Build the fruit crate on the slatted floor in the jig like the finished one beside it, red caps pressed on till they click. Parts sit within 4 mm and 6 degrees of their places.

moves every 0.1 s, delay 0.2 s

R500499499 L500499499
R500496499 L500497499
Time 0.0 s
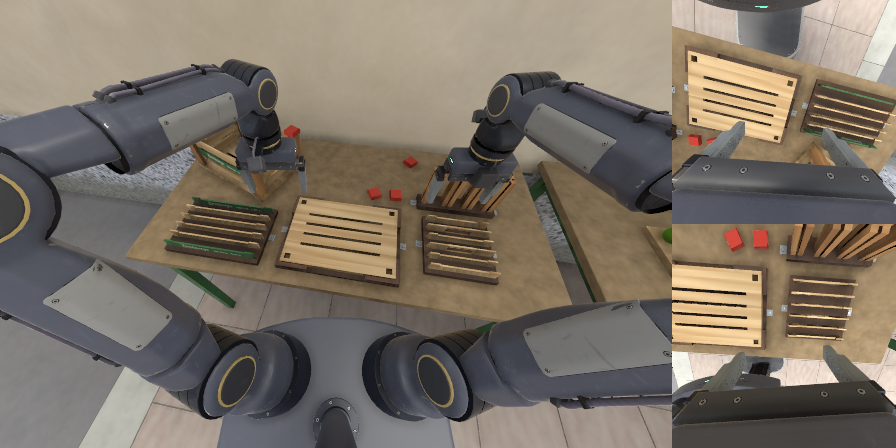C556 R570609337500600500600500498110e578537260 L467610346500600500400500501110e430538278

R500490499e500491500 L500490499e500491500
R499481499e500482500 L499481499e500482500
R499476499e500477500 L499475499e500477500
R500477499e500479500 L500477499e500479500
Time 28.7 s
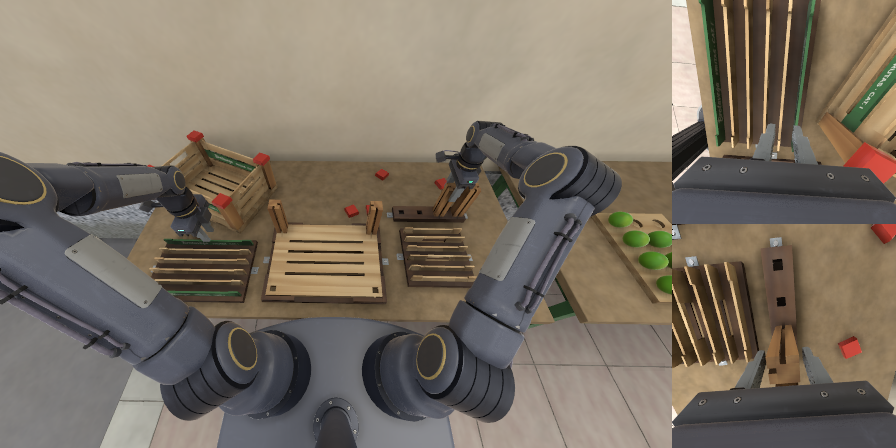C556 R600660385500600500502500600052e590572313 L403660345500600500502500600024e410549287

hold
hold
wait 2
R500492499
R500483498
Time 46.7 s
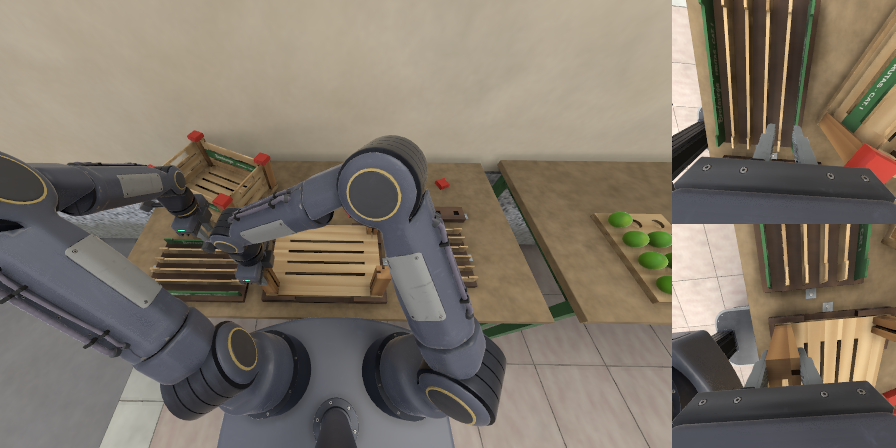C556 R452659311501600500502500600036e515556300 L403661345500600500502500600024e410549287

L497503499
L491509498
L482519497
L476527496
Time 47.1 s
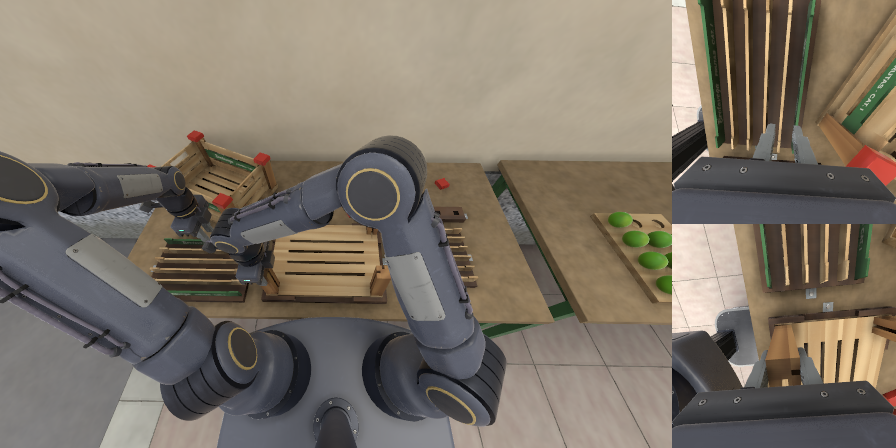C556 R452659311500600500503500600036e515556300 L402662345500600500502500600024e410550287

L476533495
L480534496
L488532498
L495529499
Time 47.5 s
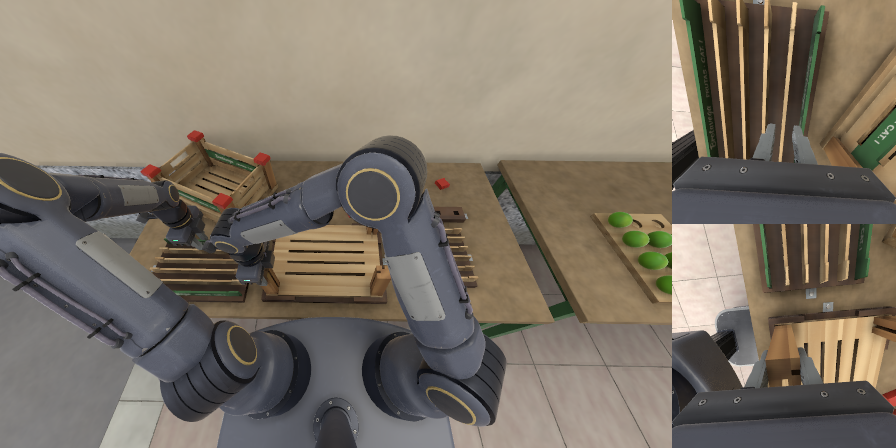C556 R452659311501600500503500600036e515556300 L393674344500600500502500600024e405555292

L500521499
R501500499500500500516 L501512499500500500476
L501505499
hold
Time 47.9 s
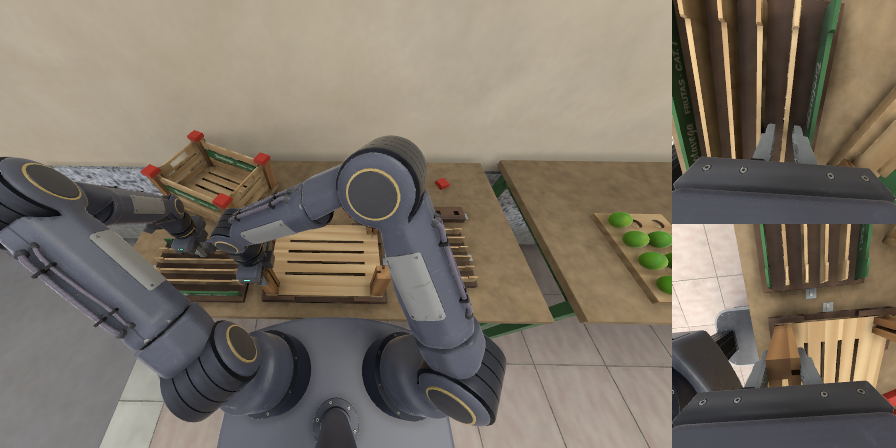C556 R452659311501600500503500600036e515556300 L390685343500600500502500600024e401563297

hold
hold
hold
hold
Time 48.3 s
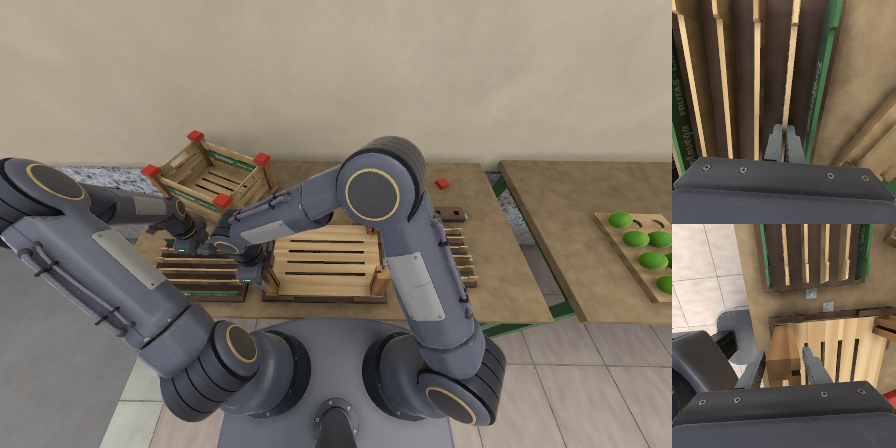C556 R452659311501600500502500600052e515556300 L390686343500600500502500600005e401564298

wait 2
R501492499 L501491498
R502484499 L501482499
R506473499 L505468499
R511467500500500500472 L511459501
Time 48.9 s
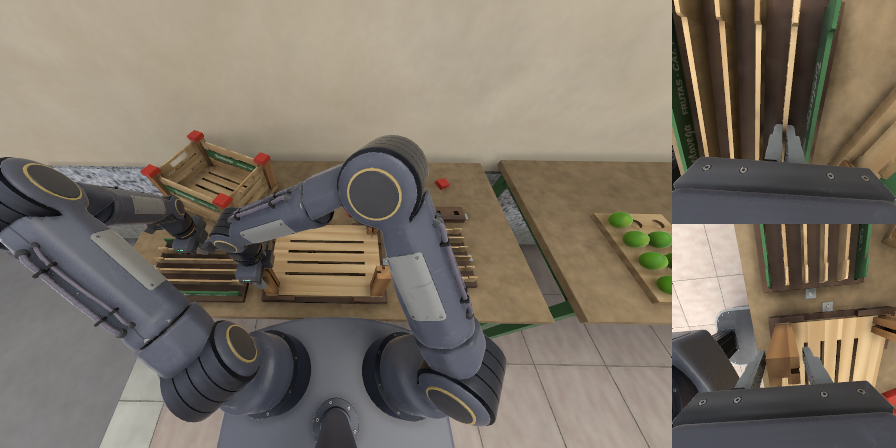C556 R452657311501600500503500600052e516556299 L390684343500600500502500600005e401563297

R521469501 L523456504
R531477501 L533461507500500501500
R543486503 L541464509
R551494503 L544465509
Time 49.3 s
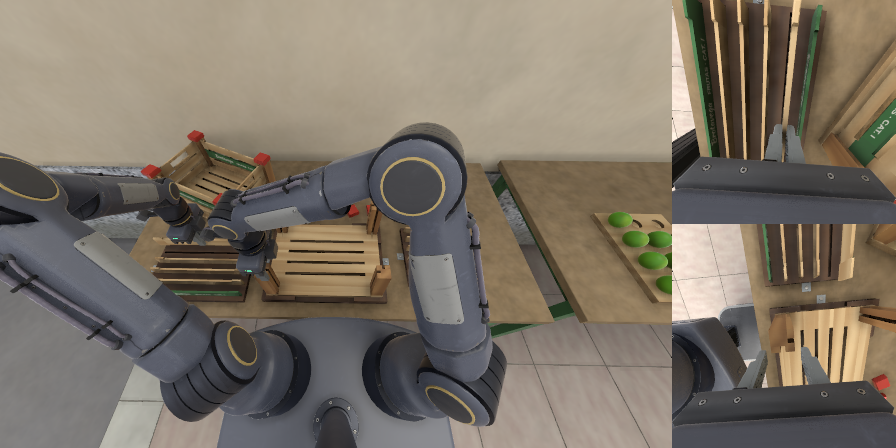C556 R458645312501600500503500600040e524550297 L396668345500600500502500600005e406555291

R553499503500500500500 L544467508
R554499503 L545467509500500500500
R555499503 L546466509
R555499503500500500500 L545468509500500501500
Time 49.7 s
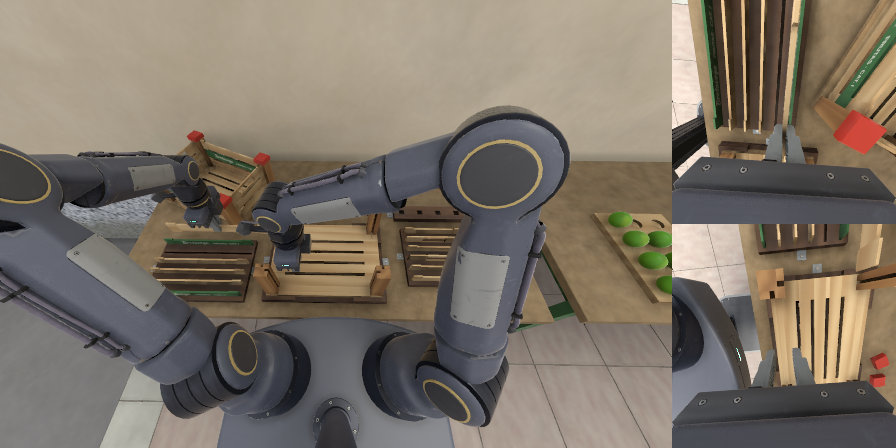C556 R479643313500600500502500600024e540543294 L415654349499600500502500600005e414547287

R555500503 L546471509
R554500503 L548477509
R553499503 L550484510
R555499503 L553489511
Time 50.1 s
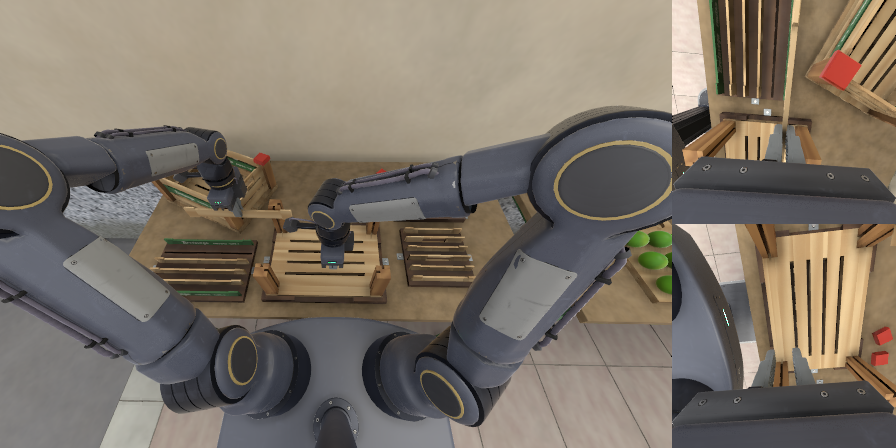C556 R502643315500600500503500600024e557539287 L433641353498600500502500600005e419544286

R555500503 L554495511501500501500
R555500503 L554498511
R554499503 L555499511
R554499503 L555500511
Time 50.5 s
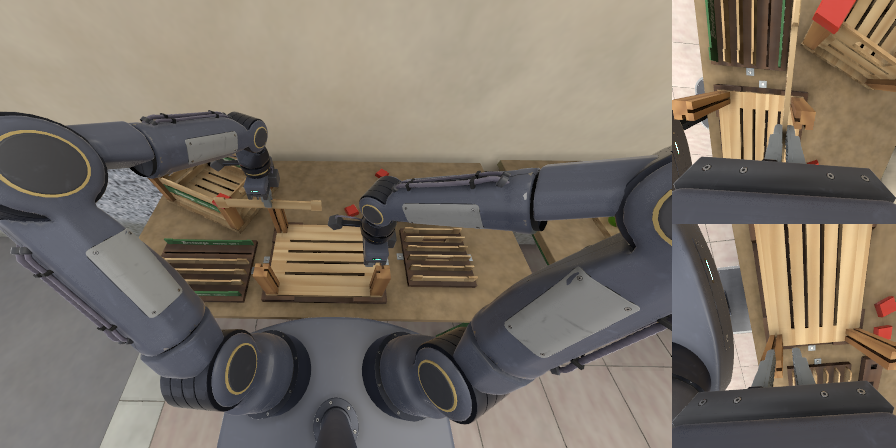C556 R525643316500600500503500600024e571538276 L456637357497600500502500600005e426545292

R553502503 L554500511500500500500
R550507503 L551500510
R548513502 L544501509
R545520502 L534503507
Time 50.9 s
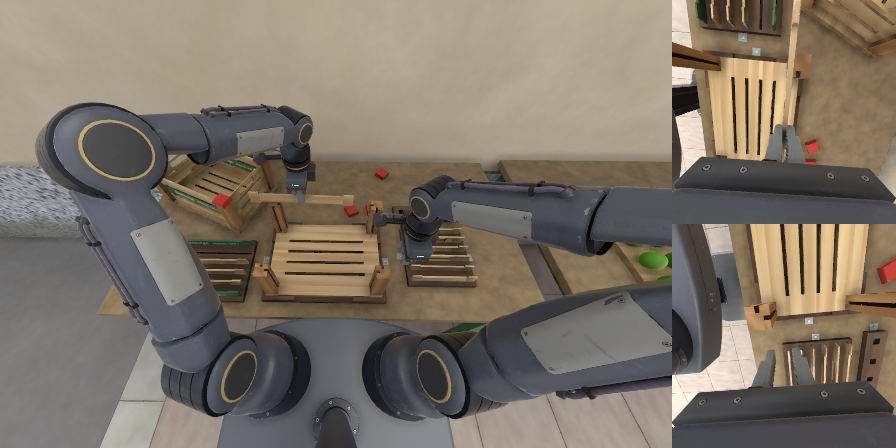C556 R547644318500600500503500600024e578537265 L479637362497600500502500600005e436548303

R542526502500500500500 L522505504
R540531502 L513506502
R538533502 L505505500
R535531502 L501503499
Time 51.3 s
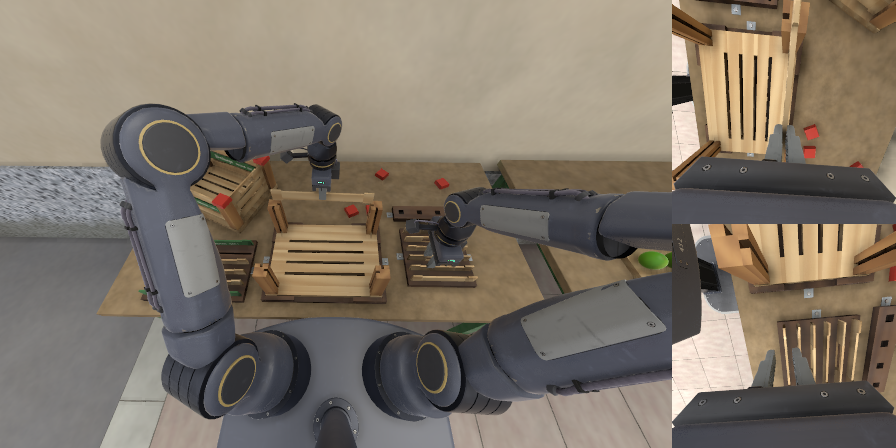C556 R566654319499600500502500600024e580538265 L492639365497600500502500600005e446552309

R527524501 L499501499
R516514500
R507506500
hold
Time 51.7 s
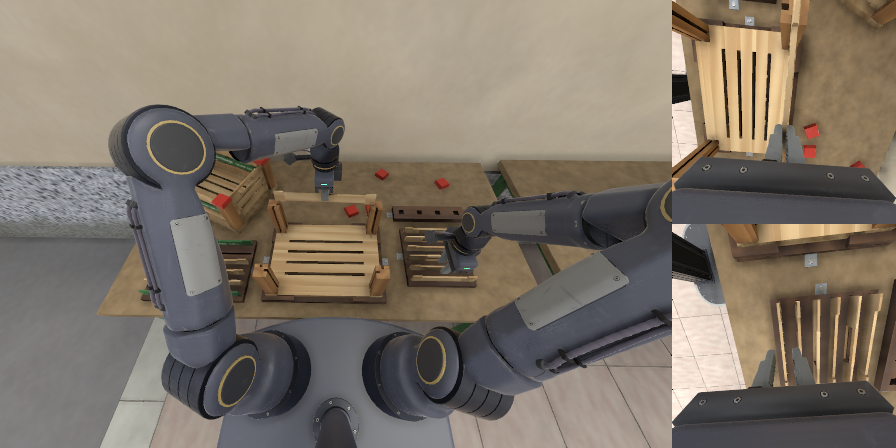C556 R579666319499600500502500600024e584542275 L493641365497600500502500600005e447552310

hold
hold
hold
hold
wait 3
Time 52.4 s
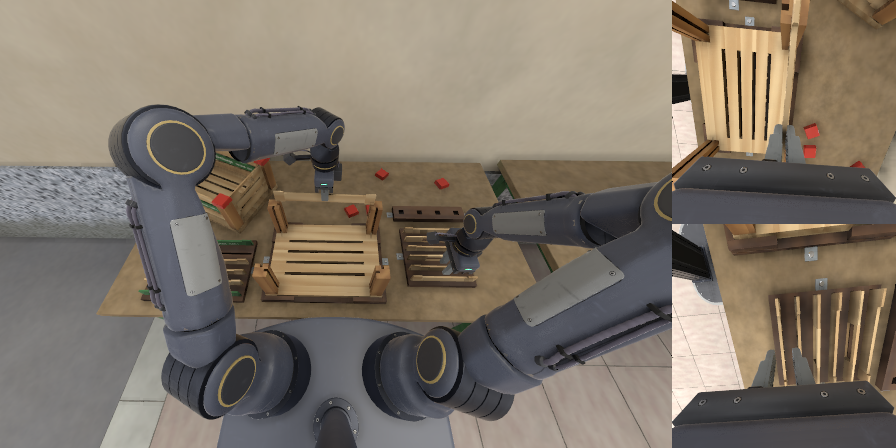C556 R581666320500600500503500600024e585543276 L493641365497600500502500600005e447553310

R498499499 L498500499
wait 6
L499501499500500501500
L499503499
L499505499
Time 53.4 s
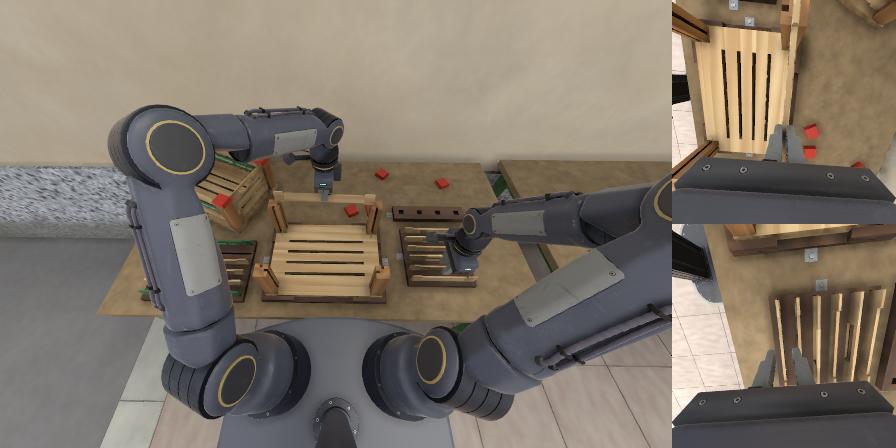C556 R580666320500600500503500600024e585543276 L492641365497600500502500600005e447552310

L499505499
L500504499
L502502499
L501502499500500498500
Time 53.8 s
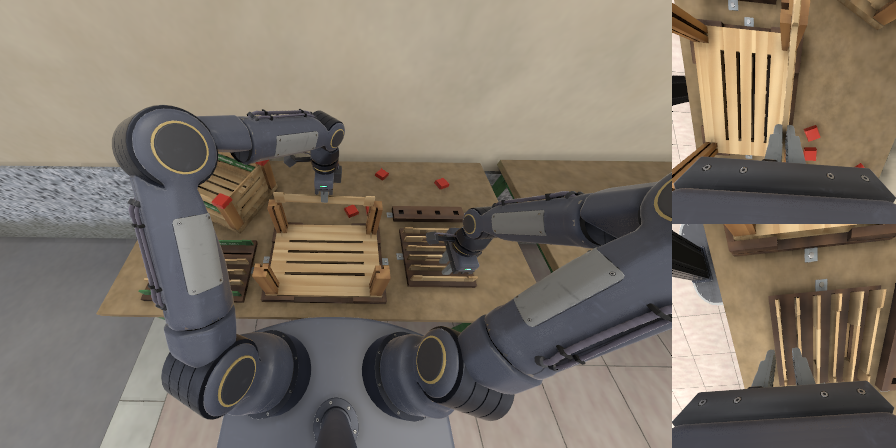C556 R580666320500600500503500600024e584543276 L492643365496600500502500600005e447553311

L500503499500500497500
L498503499500500497500
L498503499
hold
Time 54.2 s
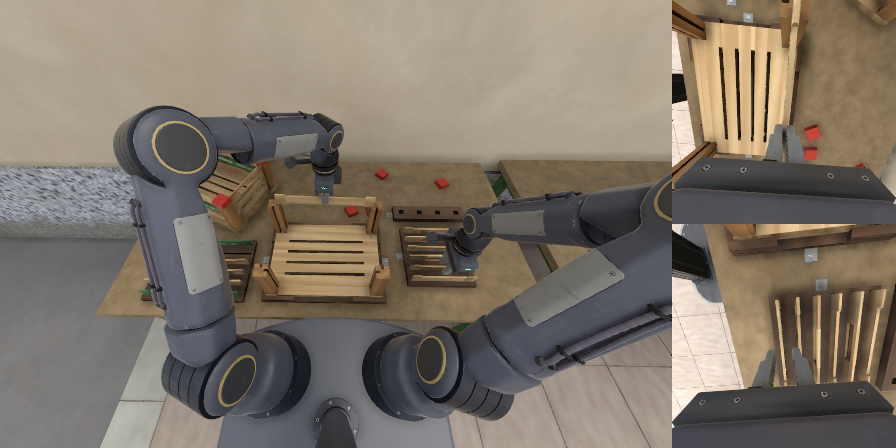C556 R580666320500600500503500600024e584543276 L493644365498600500502500600005e447554311

hold
hold
R503504499 L499507499
R508511497 L499516499
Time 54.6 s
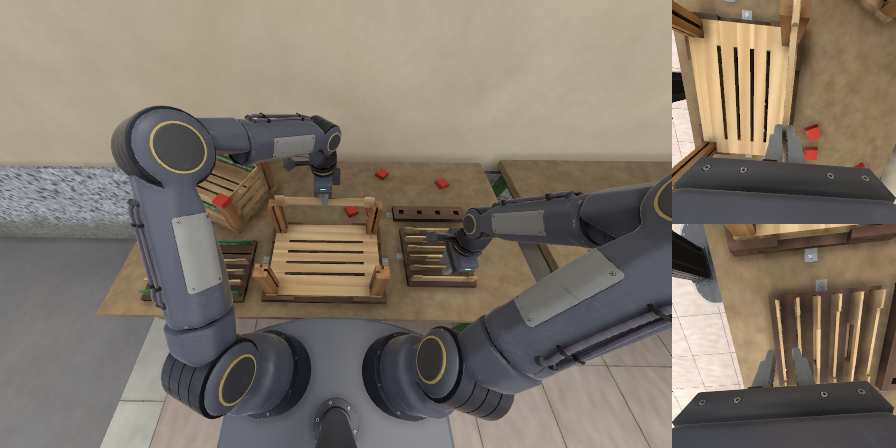C556 R580666320500600500503500600024e585543276 L492645365499600500502500600005e446554312

R512522496 L499531499
R514530495 L500542499
R510533497 L500549499
R506531498 L500551499
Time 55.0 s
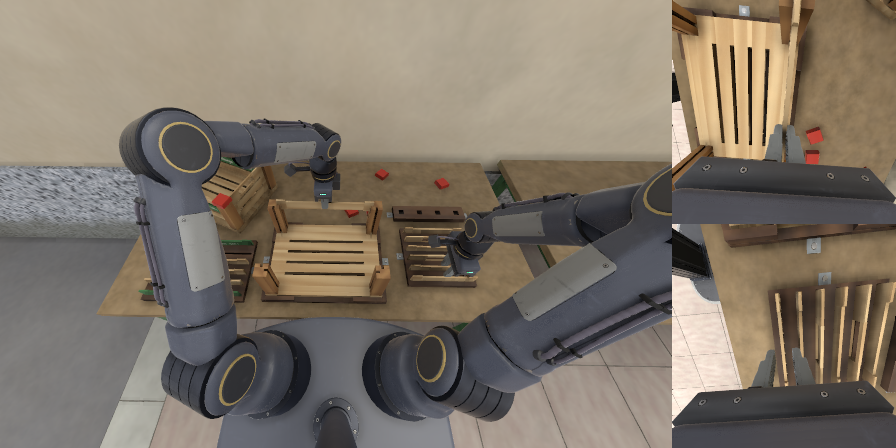C556 R583671319500600500503500600024e586545280 L492652365499600500502500600005e447556314

R502522498 L499547499
R500512499 L499538499
R499505499 L499524498
R499501499500500500476 L499511499500500499519
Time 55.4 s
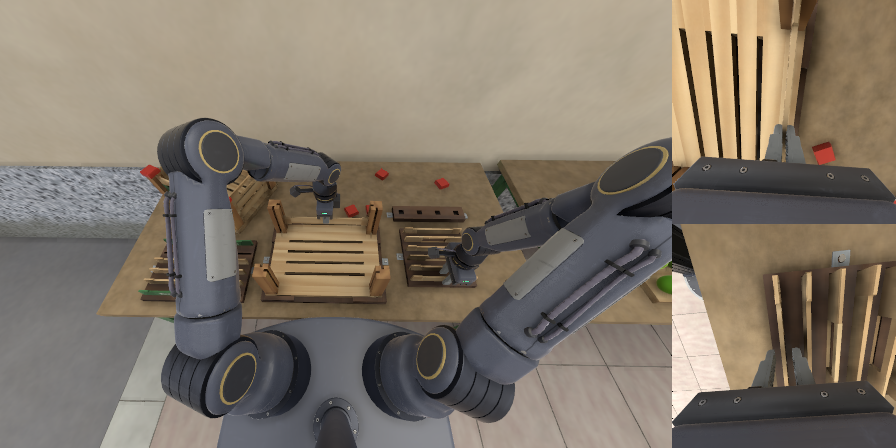C556 R586684318500600500502500600024e589552291 L492673365499600499502501600005e451565322

R499500499 L499503499
hold
hold
hold
